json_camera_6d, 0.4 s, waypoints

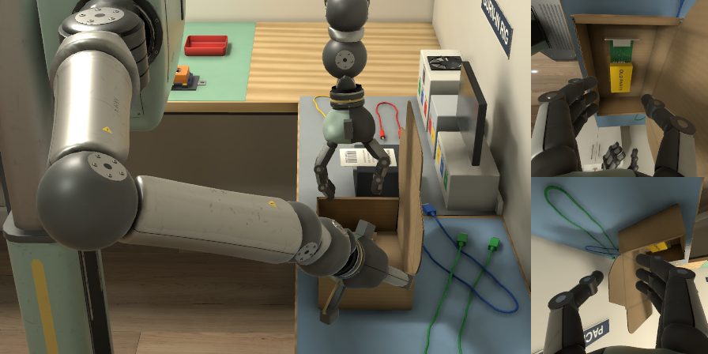R 177 145 1309, 45 23 86, -82 -28 50, 47, tips 0 -33 145, 23 32 146, 0 32 146, -23 32 146. L 156 17 1538, 9 96 27, 99 -5 -13, 64, tips 0 42 145, 23 -40 147, 0 -40 147, -23 -40 147. Base. Camera 943, -2 -86 -50
{"right": {"position": [0.177, 0.145, 1.309], "rotation": [-0.358, 0.932, -0.066, -0.817, -0.278, 0.505], "gripper": 0.047, "thumb": [0.000, -0.033, 0.145], "index": [0.023, 0.032, 0.146], "middle": [0.000, 0.032, 0.146], "ring": [-0.023, 0.032, 0.146]}, "left": {"position": [0.156, 0.017, 1.538], "rotation": [0.114, -0.283, 0.952, 0.990, -0.052, -0.133], "gripper": 0.064, "thumb": [0.000, 0.042, 0.145], "index": [0.023, -0.040, 0.147], "middle": [0.000, -0.040, 0.147], "ring": [-0.023, -0.040, 0.147]}, "base": [0.000, 0.000, 0.000]}

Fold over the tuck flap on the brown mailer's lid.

{"right": {"position": [0.176, 0.145, 1.308], "rotation": [-0.359, 0.931, -0.074, -0.819, -0.275, 0.504], "gripper": 0.048, "thumb": [0.000, -0.034, 0.145], "index": [0.023, 0.032, 0.146], "middle": [0.000, 0.032, 0.146], "ring": [-0.023, 0.032, 0.146]}, "left": {"position": [0.157, -0.052, 1.568], "rotation": [0.262, 0.088, 0.961, 0.954, -0.170, -0.245], "gripper": 0.065, "thumb": [0.000, 0.042, 0.145], "index": [0.023, -0.040, 0.147], "middle": [0.000, -0.040, 0.147], "ring": [-0.023, -0.040, 0.147]}, "base": [0.000, 0.000, 0.000]}
